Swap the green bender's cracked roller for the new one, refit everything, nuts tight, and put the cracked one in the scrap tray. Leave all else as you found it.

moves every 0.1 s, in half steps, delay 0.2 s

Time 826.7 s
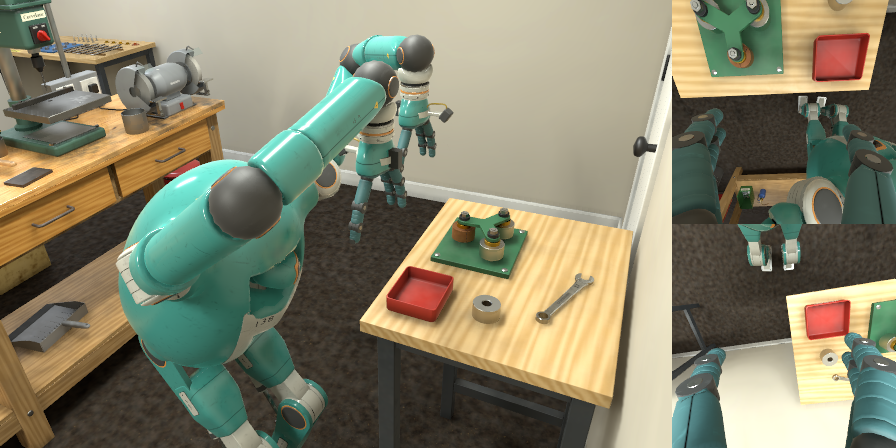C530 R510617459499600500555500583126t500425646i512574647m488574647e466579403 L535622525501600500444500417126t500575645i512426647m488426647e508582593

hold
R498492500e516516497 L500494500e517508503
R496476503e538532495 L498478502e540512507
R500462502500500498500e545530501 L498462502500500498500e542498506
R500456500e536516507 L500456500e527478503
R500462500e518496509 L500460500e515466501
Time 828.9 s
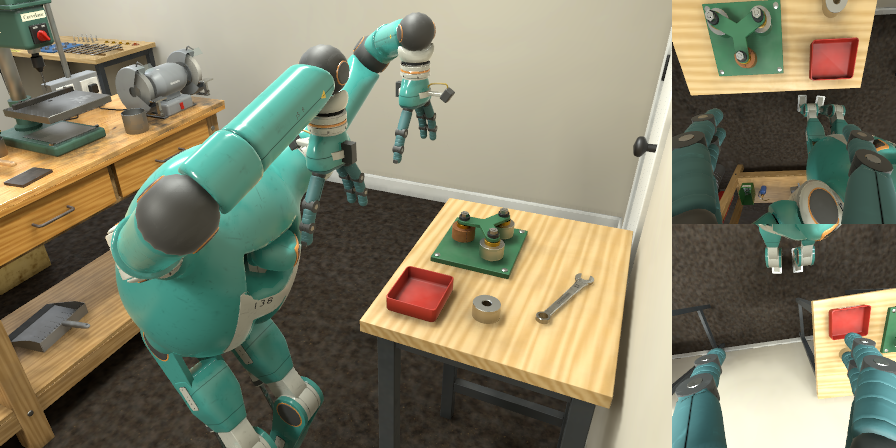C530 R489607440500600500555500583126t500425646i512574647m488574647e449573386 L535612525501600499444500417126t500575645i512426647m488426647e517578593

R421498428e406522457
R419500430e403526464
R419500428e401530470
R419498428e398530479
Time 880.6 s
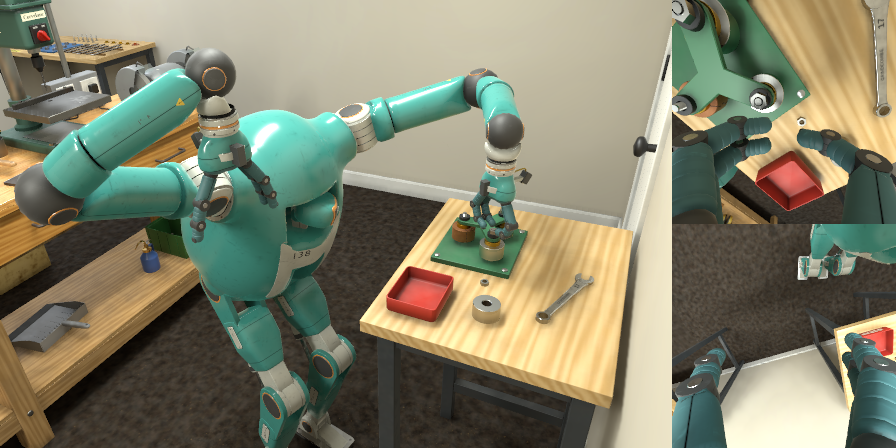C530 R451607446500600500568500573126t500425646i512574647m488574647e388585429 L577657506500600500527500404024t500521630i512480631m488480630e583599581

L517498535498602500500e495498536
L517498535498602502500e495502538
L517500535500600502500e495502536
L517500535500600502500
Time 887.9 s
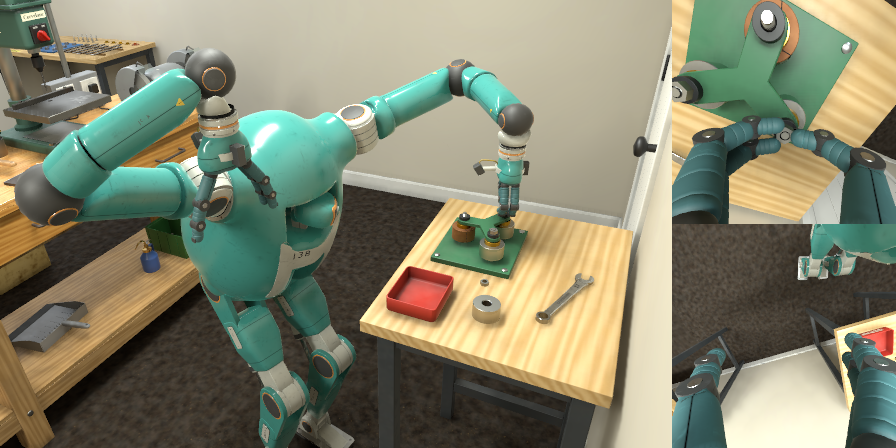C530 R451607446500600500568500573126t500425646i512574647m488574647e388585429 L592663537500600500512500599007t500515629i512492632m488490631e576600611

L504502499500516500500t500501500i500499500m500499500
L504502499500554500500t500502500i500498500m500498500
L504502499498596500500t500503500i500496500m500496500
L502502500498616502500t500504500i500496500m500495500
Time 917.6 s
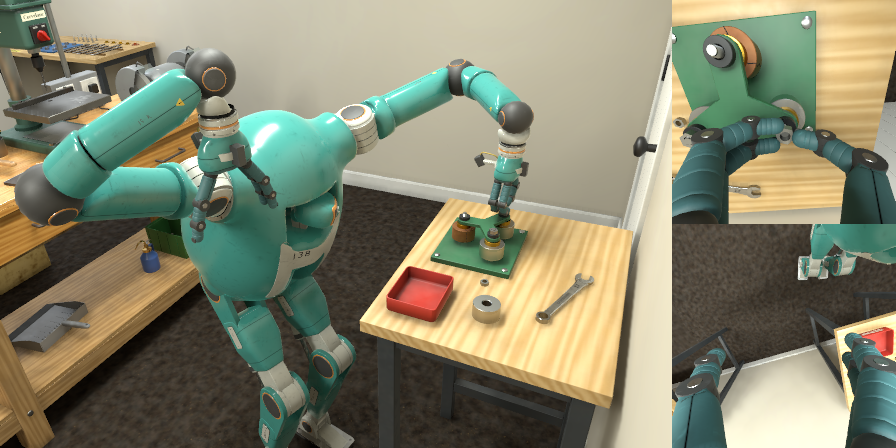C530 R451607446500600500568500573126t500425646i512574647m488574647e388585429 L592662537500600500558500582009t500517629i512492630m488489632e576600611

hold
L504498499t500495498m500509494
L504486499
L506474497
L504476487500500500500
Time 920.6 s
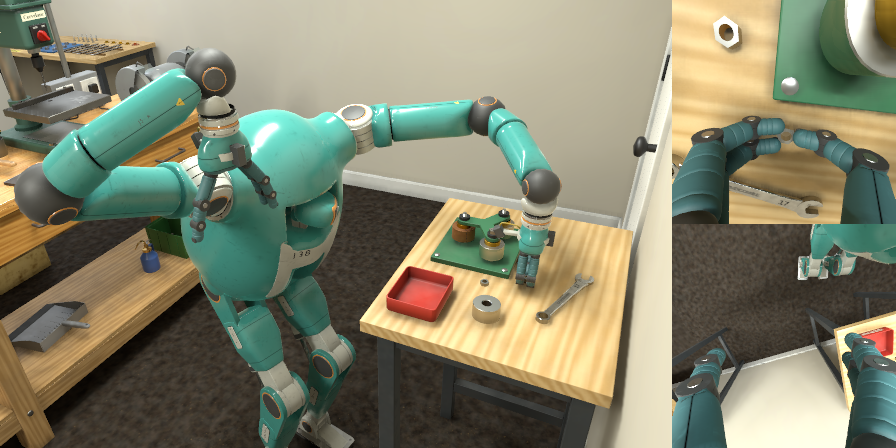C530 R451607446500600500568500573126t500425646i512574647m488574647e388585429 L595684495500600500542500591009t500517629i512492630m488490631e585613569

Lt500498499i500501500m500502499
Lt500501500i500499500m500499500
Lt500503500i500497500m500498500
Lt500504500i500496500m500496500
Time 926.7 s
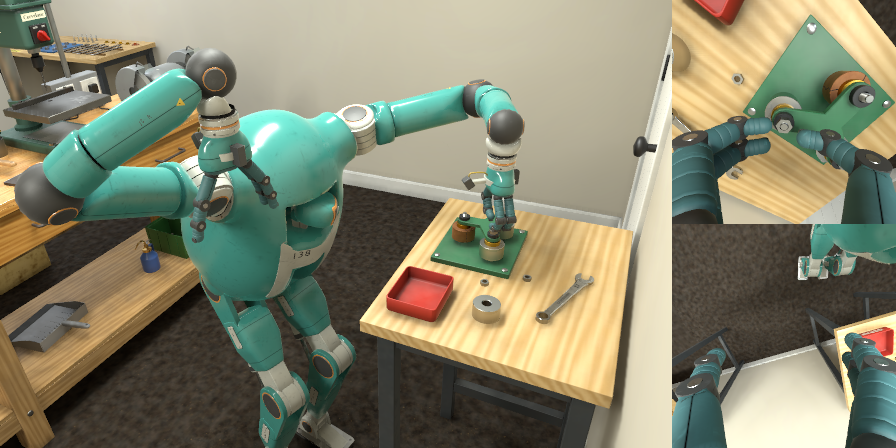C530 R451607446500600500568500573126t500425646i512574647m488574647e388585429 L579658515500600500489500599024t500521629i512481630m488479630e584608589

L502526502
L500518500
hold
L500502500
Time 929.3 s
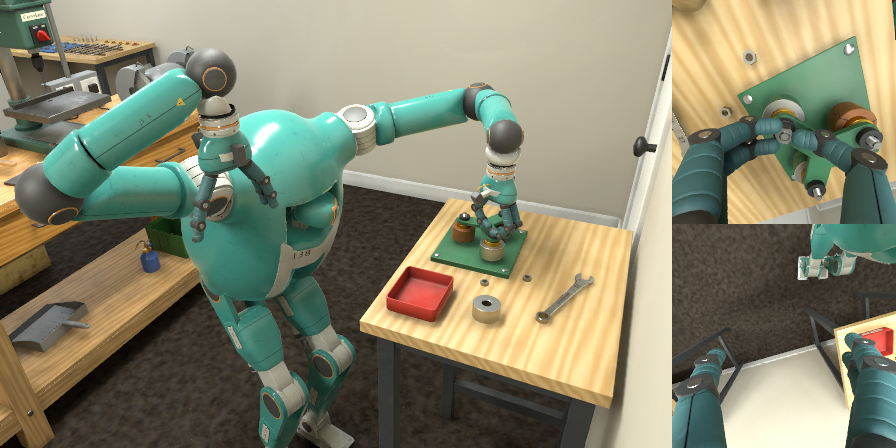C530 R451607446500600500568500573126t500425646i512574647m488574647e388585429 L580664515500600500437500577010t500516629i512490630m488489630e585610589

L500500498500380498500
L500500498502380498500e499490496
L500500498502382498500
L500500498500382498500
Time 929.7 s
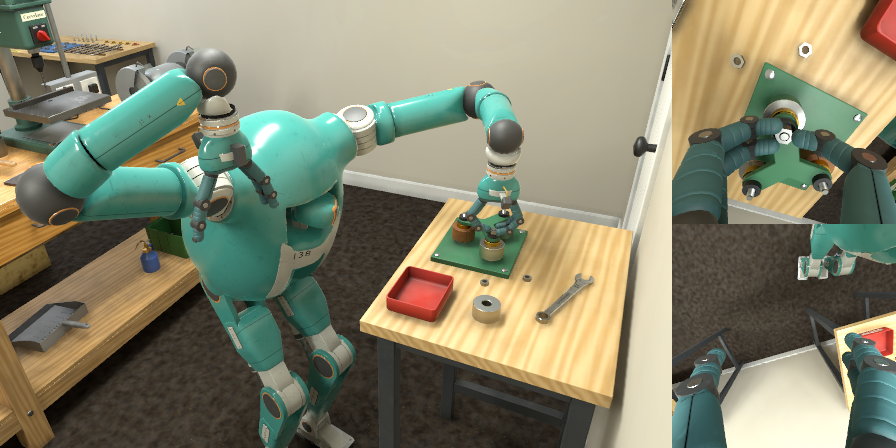C530 R451607446500600500568500573126t500425646i512574647m488574647e388585429 L580664514500600500400500499009t500516629i512490630m488488631e585609589

L500500498500380498500
L500500498500380498500e500492498
L500500498500382498500
L500500498500382498500
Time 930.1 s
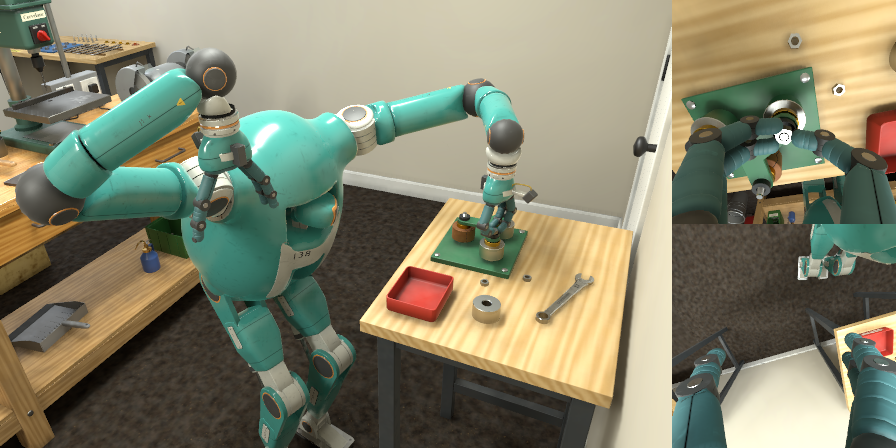C530 R451607447500600500568500573126t500425646i512574647m488574647e388585429 L580664515500600500438500422009t500516629i512491630m488488631e584608589

L499500496500382500500
L499500496500382500500t500493497m500510495e500492498
L499500496500380498500
L499500496502380498500
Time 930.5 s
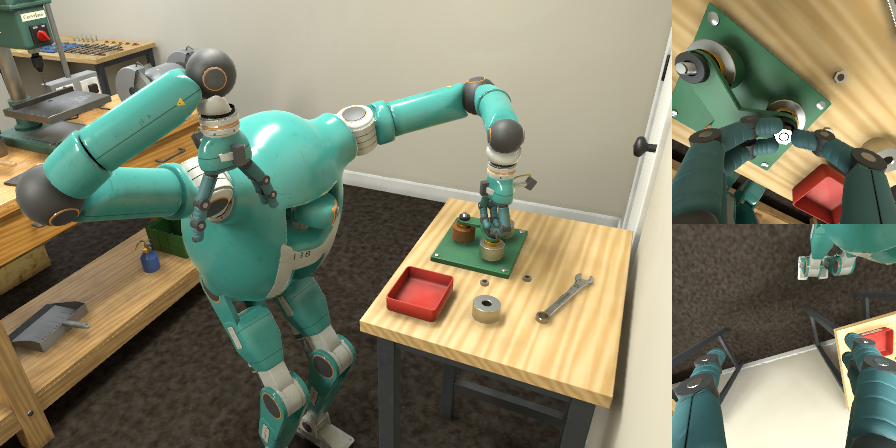C530 R451607447500600500568500573126t500425646i512574647m488574647e388585429 L580664515500600500521500402009t500515629i512491630m488488631e584606590

L499502496502382498500
L499502496500382498500e500494498
L501500496500380498500
L501500496502380498500
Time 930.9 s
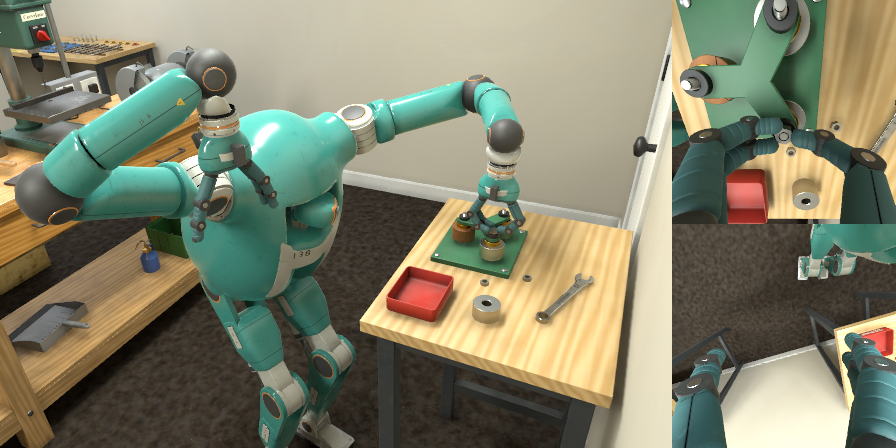C530 R451607447500600500568500573126t500425646i512574647m488574647e388585429 L580663515500600500589500455009t500515629i512491631m488488631e584605590

Re500500502 L501502496502382498500e499492496
L501502496500382498500
L501500496500380498500
L503502495500380498500
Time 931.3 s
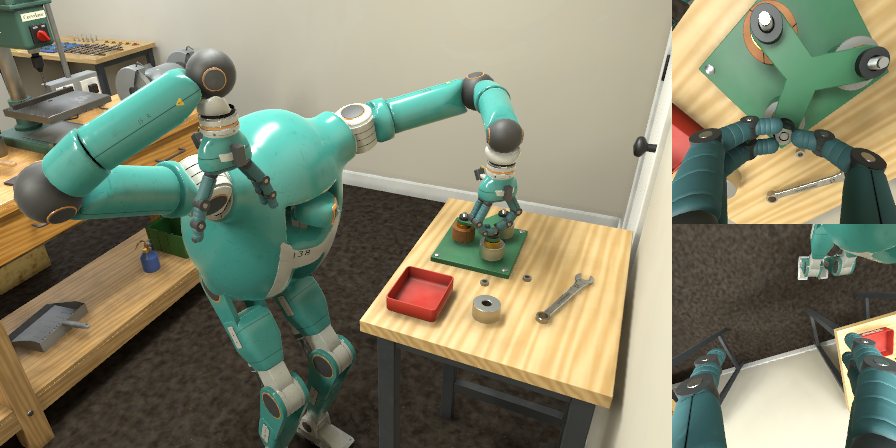C530 R451607446500600500568500573126t500425646i512574647m488574647e388584429 L580663515500600500591500541009t500515629i512491631m488488631e584603590

L503502495500408500500
L504502497500456500500
L504502497500488500500
hold
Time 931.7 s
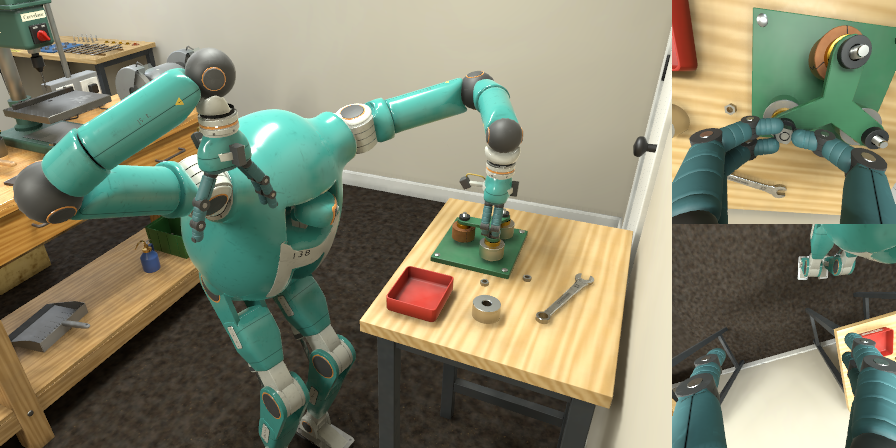C530 R450607446500600500568500573126t500425646i512574647m488574647e388584429 L579663515500600500540500592009t500516629i512491630m488488631e583603590

hold
L504502497500504500500t500496498i500503498m500505497
L504502497500516500500t500499500i500501500m500501500
L504502497500556500500t500502500i500498500m500498500e499498496
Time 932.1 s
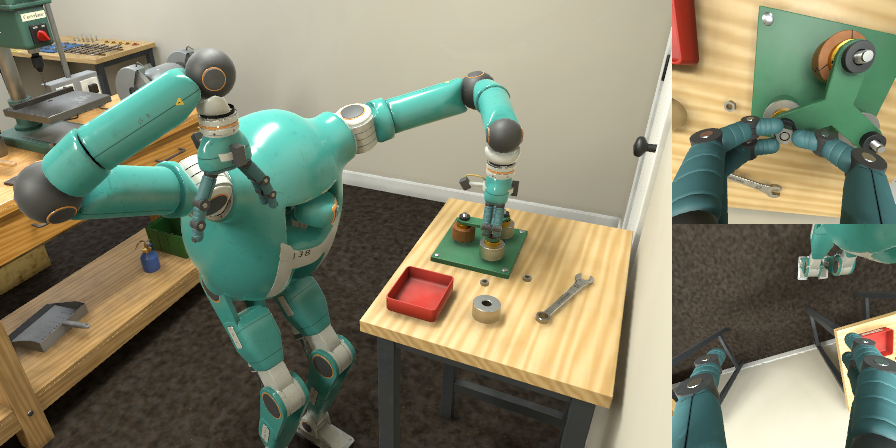C530 R451607446500600500568500573126t500425646i512574647m488574647e388584429 L579663515500600500538500593009t500516629i512491630m488488631e583603590

L504502497500596502500t500503500i500497500m500497500
L504502499498616502500t500504500i500496500m500495500
L502500500498620502500t500505500i500492500m500494500
L500500500500620502500t500502500i500492500e500500500
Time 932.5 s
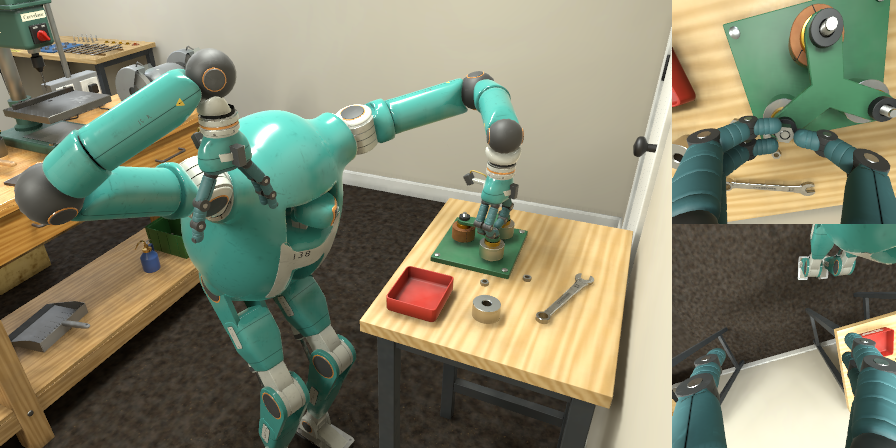C530 R451607446500600500568500573126t500425646i512574647m488574647e388585429 L580663514500600500577500564014t500519629i512489631m488487631e583603589

L500502500500620502500t500499500i500493499
L500500498498618500500i500498500
L500502500498618500500
L500500500500618502500
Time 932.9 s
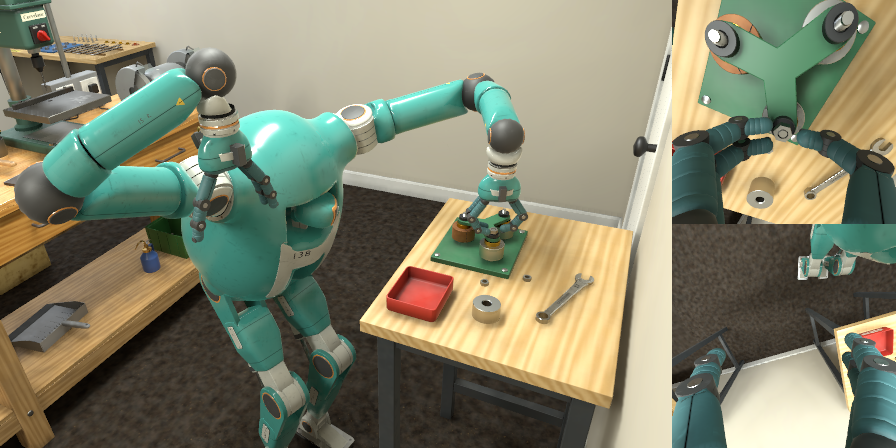C530 R451607446500600500568500573126t500425646i512574647m488574647e388584429 L580663514500600500598500480023t500521629i512480630m488482631e584604589

L500500500500618502500i500501500e502504498
L500498498498618502500
L500500500498618502500
L500502500500618500500e502500500
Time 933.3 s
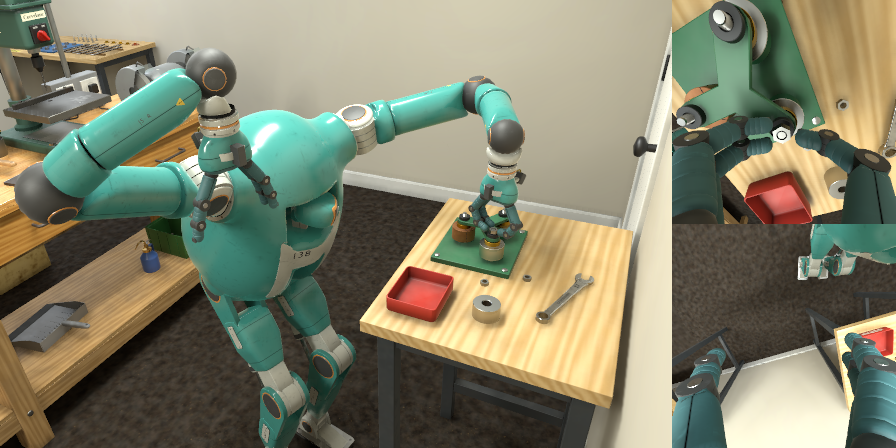C530 R451607446500600500568500573126t500425646i512574647m488574647e388585429 L580663514500600500546500411021t500520629i512481631m488481631e584606589

L500500500498618500500
L500498500498618502500
L498500500500618502500
L498502500500618502500
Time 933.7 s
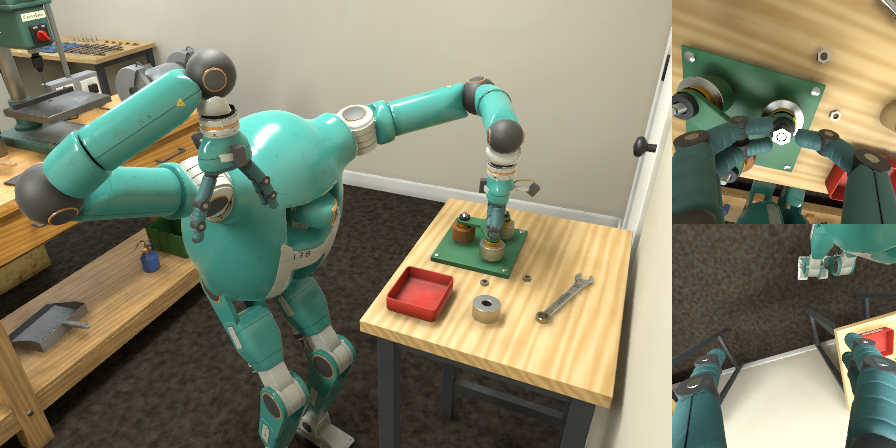C530 R451607446500600500568500573126t500425646i512574647m488574647e388585429 L580663514500600500461500408021t500520629i512481631m488481631e584606589

L500500500498618502500e500502500
L500500500498618502500
L500500500498618500500
L500502502500618502500
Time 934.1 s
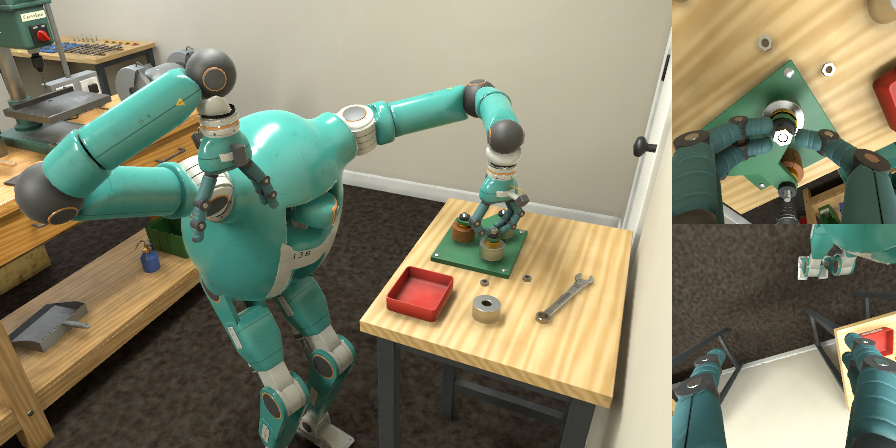C530 R451607446500600500568500573126t500425646i512574647m488574647e388584429 L580663514500600500404500472021t500520629i512481631m488481631e584608589

L500500502500618502500e500498500
L500500500498618502500
L500498500498618502500
L500500500500618502500
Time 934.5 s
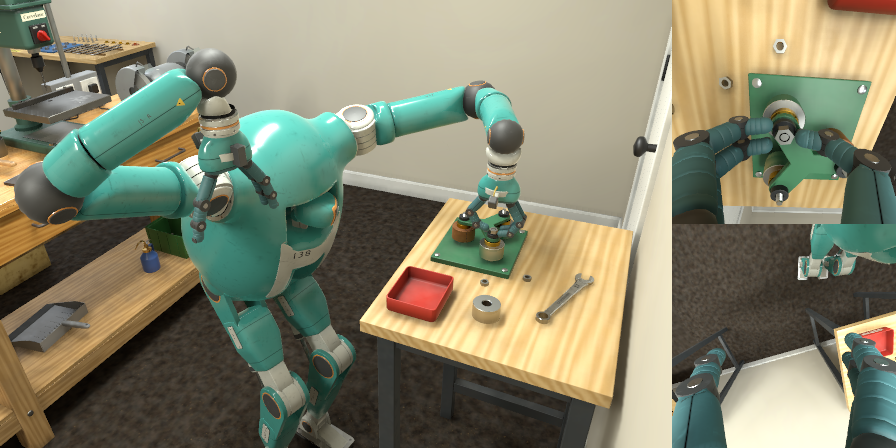C530 R451607446499600500568500573126t500425646i512574647m488574647e388584429 L580664514500600500417500556021t500520629i512481631m488481631e585609589

L500500500498610500500
L500502500498570500500
L500500500500526500500
hold
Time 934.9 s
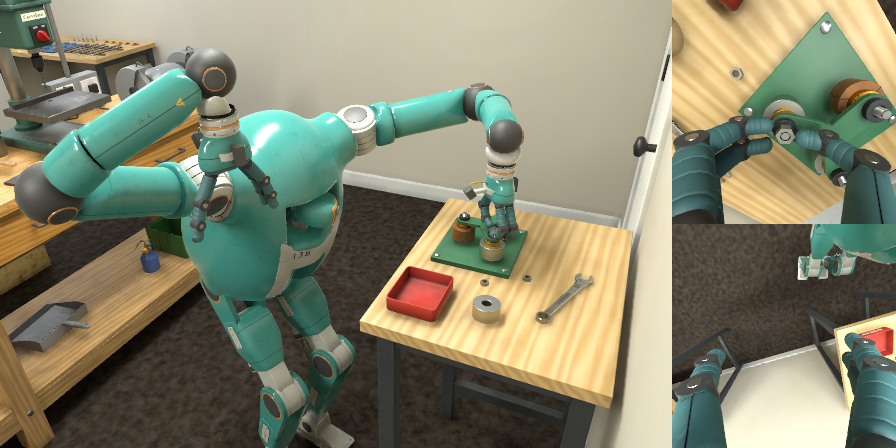C530 R451607446500600500568500573126t500425646i512574647m488574647e388585429 L580664514500600500484500599021t500520629i512481631m488481631e585610589

hold
Lt500496500i500504500m500505500
Lt500495500i500505500
Lt500501500i500505500m500505500
Lt500502500i500505500m500505500
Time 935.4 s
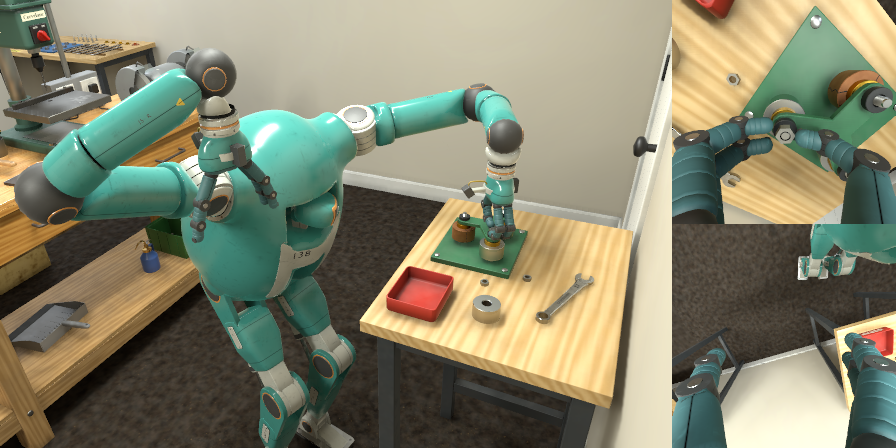C530 R451607446500600500568500573126t500425646i512574647m488574647e388584429 L580663514500600500489500599020t500519629i512482631m488482631e585611589

Li500505500m500505500
Li500505500m500505500
Li500505500m500505500
Li500505500m500506500
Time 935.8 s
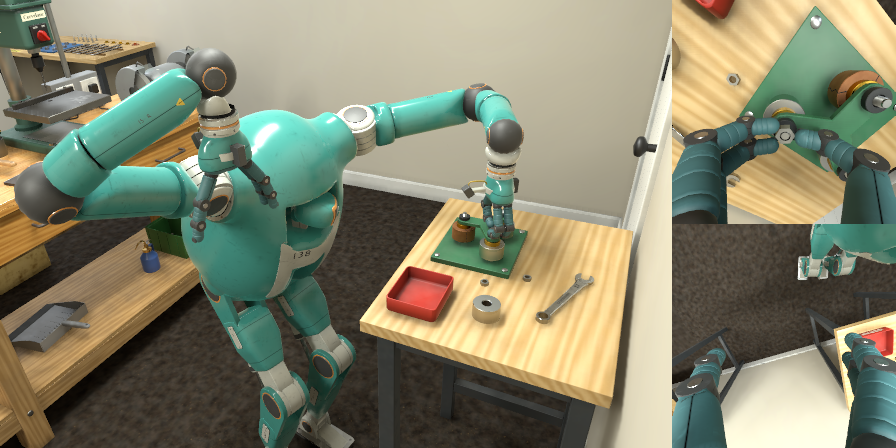C530 R451607446500600500568500573126t500425646i512574647m488574647e388584429 L580663514500600500489500599014t500519630i512488631m488488631e585611589

Lt500497499i500501499m500501499
Lt500494498i500502498m500502498
Lt500491496i500504497m500504496
Lm500505496
L500500500500492500500t500492497i500507497m500507496
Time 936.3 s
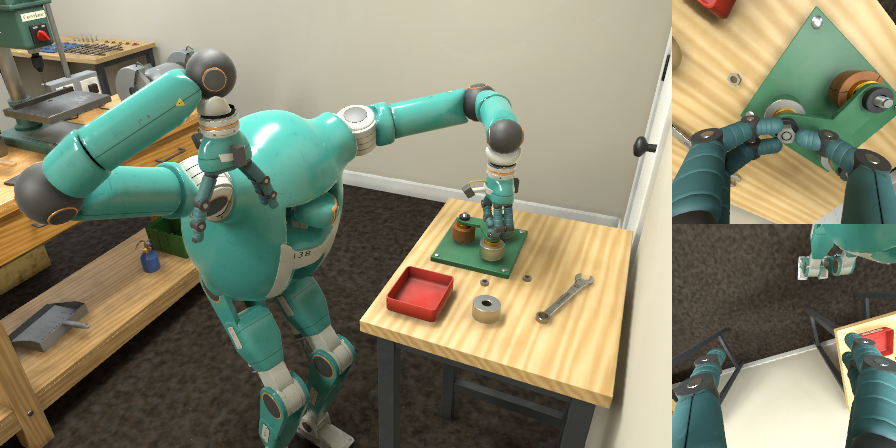C530 R451607446500600500568500573126t500425646i512574647m488574647e388585429 L580663514500600500489500599011t500519630i512491631m488491631e585611589

L500500500500450500500t500493497i500507496e498490502
L500500500500406500500
L500500500502386498500m500508496
L500500500502382498500
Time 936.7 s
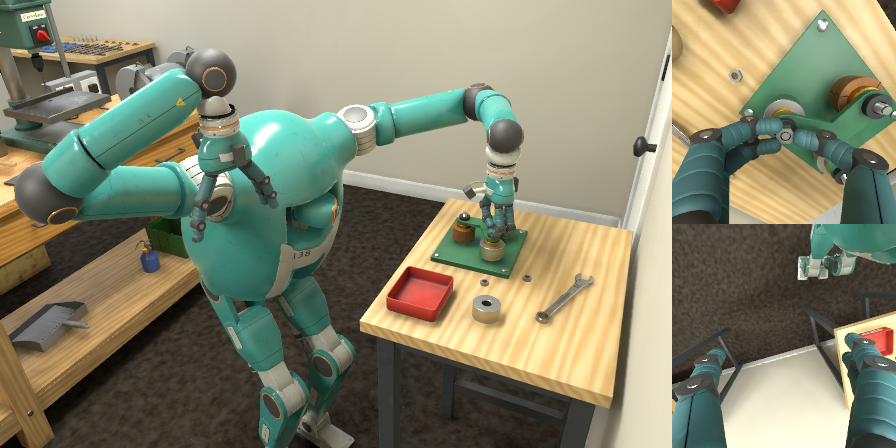C530 R451607446500600500568500573126t500425646i512574647m488574647e388584429 L580663514500600500474500596010t500517629i512490631m488490631e585610589

L498500500502382498500
L498500498500382498500e498490502
L498500498500382498500
L498500498500380498500
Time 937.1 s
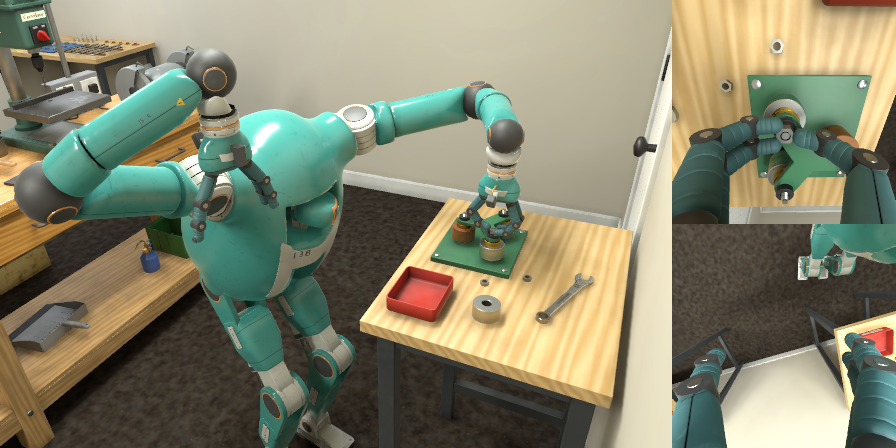C530 R451607446499600500568500573126t500425646i512574647m488574647e388584429 L580663514500600500409500542010t500517629i512490631m488490632e585609589

L498500498500380500500
L497500496500382500500
L499500496502382498500e500490498
L499500496502382498500
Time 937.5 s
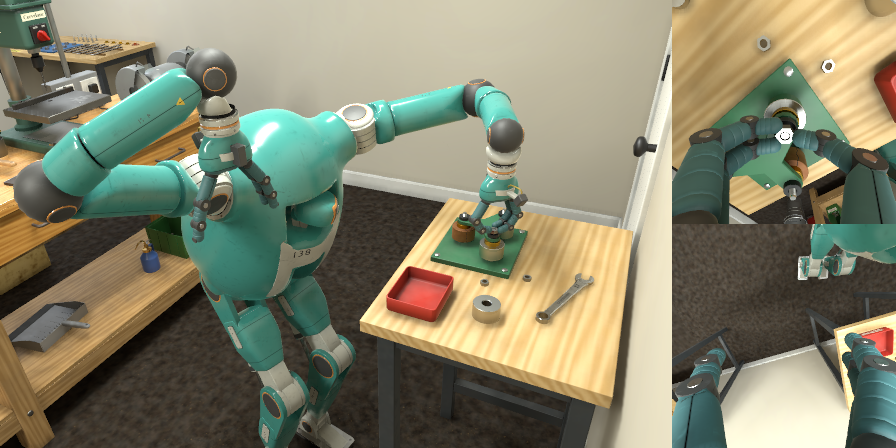C530 R451607446499600500568500573126t500425646i512574647m488574647e387584429 L580663515500600500410500456010t500517629i512490631m488490632e584608590

L499500496500380498500
L499500496500380498500
L501500496500382498500
L501500494500382498500e500492498
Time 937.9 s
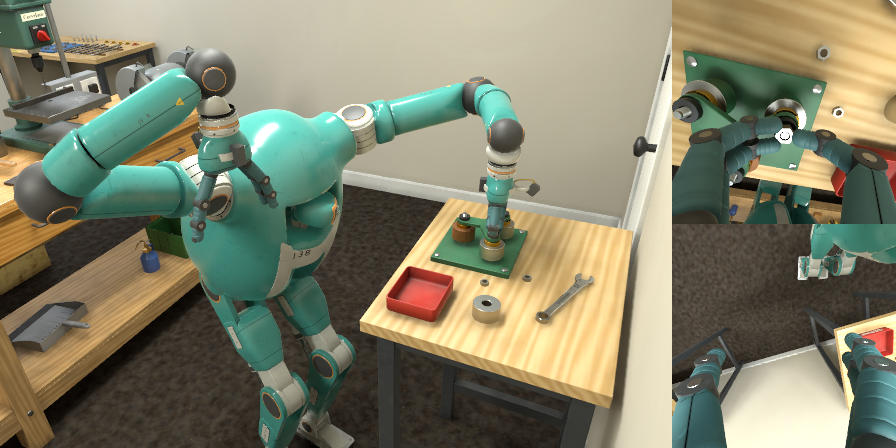C530 R451607446500600500568500573126t500425646i512574647m488574647e388584429 L580663515500600500477500403010t500517629i512490631m488490632e584606590

L501500496500380498500t500494498m500509494
L501500496500380498500
L501502496502380498500
Re500502500 L503500495502382498500e499490496
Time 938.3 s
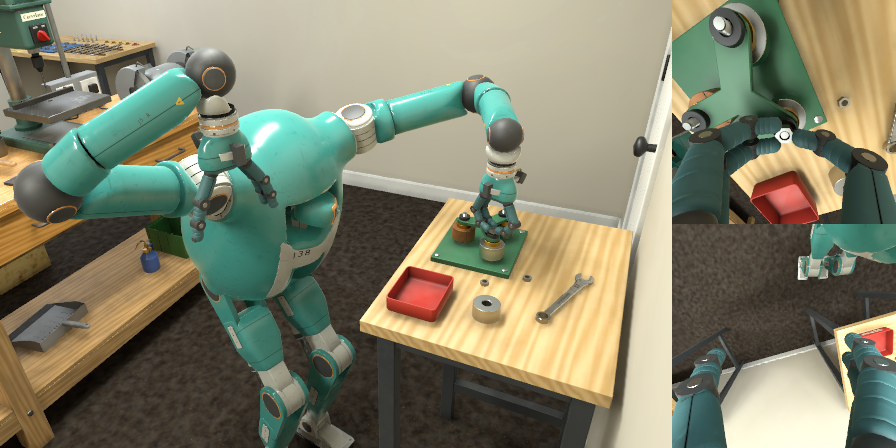C530 R451607447500600500568500573126t500425646i512574647m488574647e387584429 L580663515500600500561500421010t500516629i512490631m488490632e584605590

L503500495500382498500
L504500497500380498500
L504500497500380498500
L504500497502382498500
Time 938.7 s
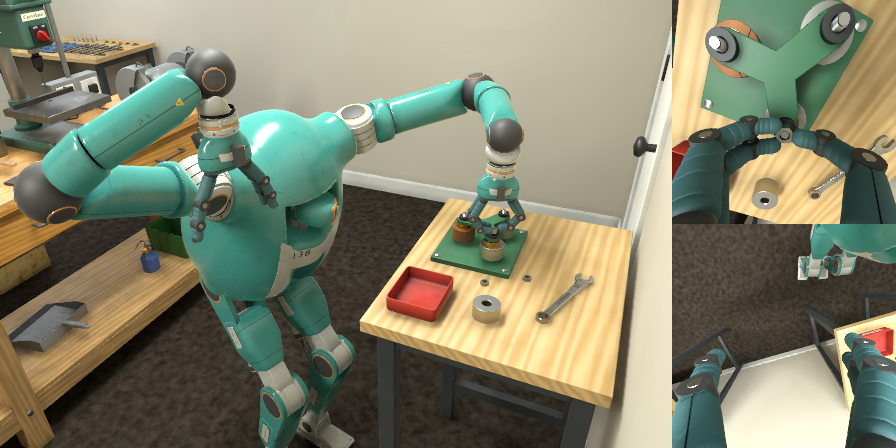C530 R451607446500600500568500573126t500425646i512574647m488574647e388584429 L579663515500600500600500498010t500517630i512490631m488490632e584604590

L504500497502382498500e498490498
L502500498500388498500
L502500500500430498500
L502500500500474500500
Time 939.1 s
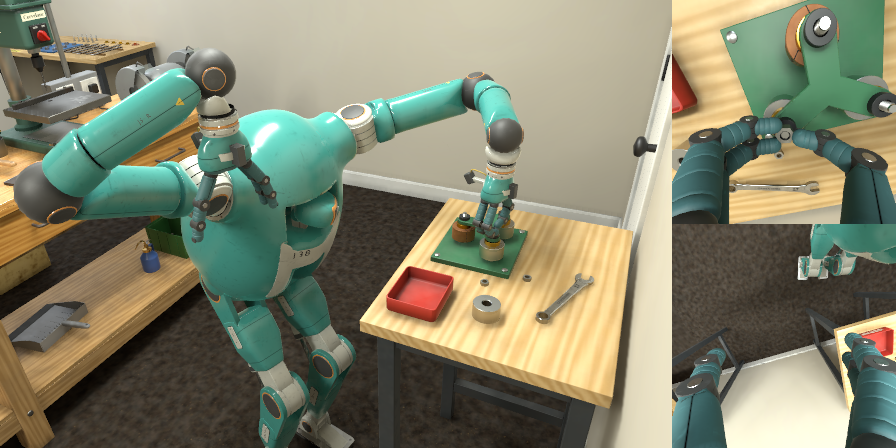C530 R451607446500600500568500573126t500425646i512574647m488574647e388584429 L579663515500600500565500576010t500517630i512490631m488490631e583603589

hold
hold
L502502500500504500500t500496498i500506497m500507496
L502502500500516500500t500499500i500502499m500502499
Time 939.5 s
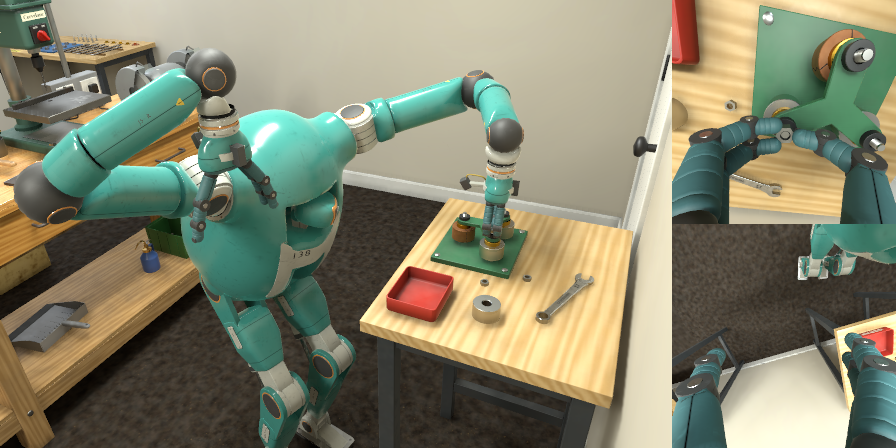C530 R451607446500600500568500573126t500425646i512574647m488574647e388584429 L580663514500600500538500593010t500517630i512490631m488490631e583602589

L502500500500556500500t500501500i500499500m500499500
L502500500500596502500t500502500i500498500m500497500
L502502500500614502500t500503500i500497500m500495500e500502500
L500502500498618502500t500505500i500496499m500495500
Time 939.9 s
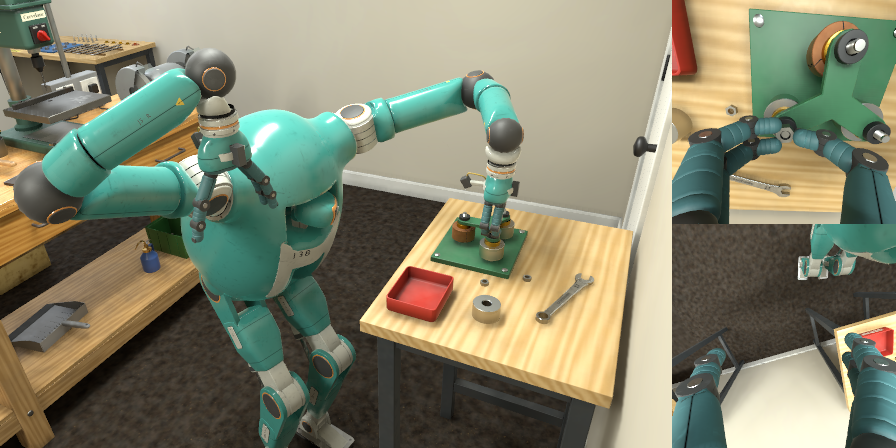C530 R451607446500600500568500573126t500425646i512574647m488574647e388584429 L580663514500600500554500584011t500518630i512489632m488491631e583603589

L500500500498618502500t500502500i500493499m500493500
L500498500498618502500t500500499i500494499
L500500500500618500500t500498500i500497500e500502502
L500500500500618500500m500498499
